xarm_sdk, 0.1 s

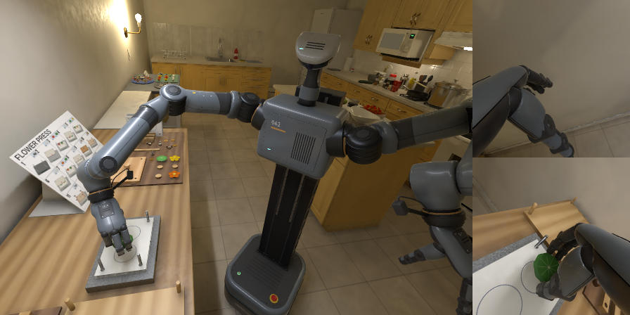R 657 -269 964, 0 1 -100, 35 93 1, 52, tips 17 13 124, 27 82 125, 6 81 125, -13 40 64. L 380 444 1115, -1 0 -100, -50 -87 1, 96, tips 17 13 122, 29 -106 123, 6 -107 125, -18 -107 121. Camera 839 223 1548, -72 -45 -53, -57 82 8
right.set_servo_cartesian([656.8, -269.1, 963.6, 179.5, -0.3, 159.2])
right.set_gripper_position(462)
right.move_thumb(16.6, 12.8, 123.7)
right.move_index(26.7, 81.8, 124.7)
right.move_middle(5.6, 81.1, 124.7)
right.move_ring(-13.2, 40.3, 64.5)
left.set_servo_cartesian([379.8, 444.1, 1115.3, 179.5, 0.3, -30.1])
left.set_gripper_position(850)
left.move_thumb(16.9, 12.6, 122.0)
left.move_index(29.1, -106.0, 123.5)
left.move_middle(5.6, -106.9, 124.6)
left.move_ring(-18.0, -107.0, 121.0)

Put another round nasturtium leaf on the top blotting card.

right.set_servo_cartesian([659.4, -267.2, 954.8, 179.2, 0.1, 159.1])
right.set_gripper_position(441)
right.move_thumb(16.7, 14.2, 123.6)
right.move_index(27.1, 80.4, 124.7)
right.move_middle(5.6, 80.8, 124.7)
right.move_ring(-13.1, 40.3, 65.0)
left.set_servo_cartesian([379.2, 442.6, 1116.2, 179.5, 0.3, -30.1])
